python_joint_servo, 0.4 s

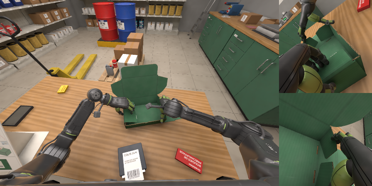R joints 44 42 -67 123 19 -90 77, 437 -146 868, 2 0 -100, 99 -14 2, 96, tips 15 -37 106, 22 129 107, 3 130 109, -12 131 104, -31 125 83. L joints 24 24 -24 102 74 -82 -51, 419 72 876, 1 -22 -98, -7 97 -22, 44, tips 15 -17 125, 21 -75 126, 4 -77 125, -13 -71 121, -27 -73 110. Torso joints 447. Base. Head -1 48. Camera 102 -2 1414, 67 -1 -74, -2 -100 0
right.servo_j([0.764, 0.732, -1.176, 2.145, 0.326, -1.566, 1.343])
right.gripper.move(0.096)
right.move_thumb(0.015, -0.037, 0.106)
right.move_index(0.022, 0.129, 0.107)
right.move_middle(0.003, 0.130, 0.109)
right.move_ring(-0.012, 0.131, 0.104)
right.move_little(-0.031, 0.125, 0.083)
left.servo_j([0.423, 0.427, -0.421, 1.782, 1.287, -1.439, -0.885])
left.gripper.move(0.044)
left.move_thumb(0.015, -0.017, 0.125)
left.move_index(0.021, -0.075, 0.126)
left.move_middle(0.004, -0.077, 0.125)
left.move_ring(-0.013, -0.071, 0.121)
left.move_little(-0.027, -0.073, 0.110)
torso.move(0.447)
base.move(0.000, 0.000, 0.000)
head.move(-0.017, 0.837)

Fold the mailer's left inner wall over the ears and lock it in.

right.servo_j([0.757, 0.687, -1.173, 2.134, 0.307, -1.643, 1.398])
right.move_thumb(0.015, -0.036, 0.106)
right.move_index(0.020, 0.131, 0.106)
right.move_middle(0.004, 0.130, 0.108)
right.move_little(-0.030, 0.125, 0.083)
left.servo_j([0.424, 0.426, -0.422, 1.781, 1.286, -1.440, -0.885])
left.gripper.move(0.042)
left.move_thumb(0.015, -0.018, 0.124)
left.move_index(0.021, -0.073, 0.126)
left.move_ring(-0.013, -0.070, 0.121)
